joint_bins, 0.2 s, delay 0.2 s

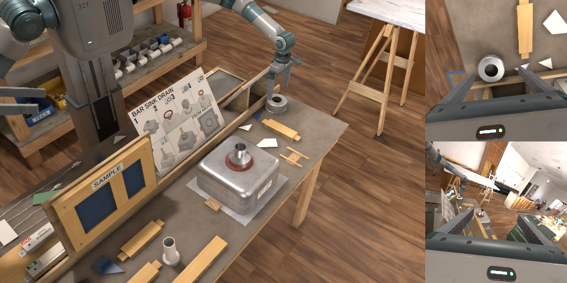R joints -12 45 53 130 -57 78 -51, 392 -363 1364, 51 84 -18, 84 -44 32, 128. L joints 7 69 -23 82 -109 72 7, 448 655 910, 2 -2 -100, 11 -99 2, 128. Torso joints 924. Base. Camera 1279 -568 1979, -52 50 -70, 69 73 0

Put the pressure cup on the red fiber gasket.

128 128 128 128 128 128 128 255 129 126 127 125 127 127 126 254 128 128 128 128
